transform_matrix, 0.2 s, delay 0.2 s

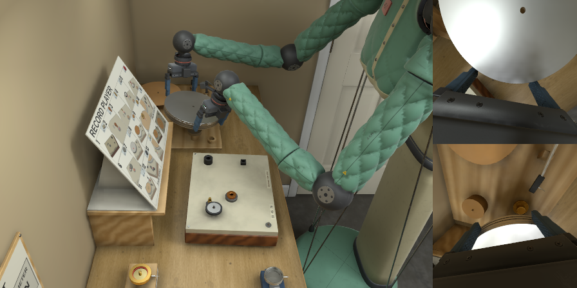R 803 -266 974, 6 20 -98, -85 -51 -15, 110. L 680 -78 948, 28 -13 -95, -79 -60 -15, 110. Base. Camera 663 1109 1790, -1 -79 -62, -100 -2 4
right matrix: 0.528 -0.847 0.056 0.803 -0.838 -0.509 0.195 -0.266 -0.137 -0.150 -0.979 0.974; gripper: 0.110
left matrix: 0.549 -0.788 0.278 0.680 -0.791 -0.598 -0.132 -0.078 0.271 -0.148 -0.951 0.948; gripper: 0.110
base: 0.000 0.000 0.000

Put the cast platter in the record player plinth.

right matrix: 0.506 -0.862 0.044 0.749 -0.844 -0.484 0.231 -0.218 -0.178 -0.154 -0.972 0.977
left matrix: 0.512 -0.809 0.287 0.640 -0.807 -0.568 -0.160 -0.040 0.293 -0.150 -0.944 0.958
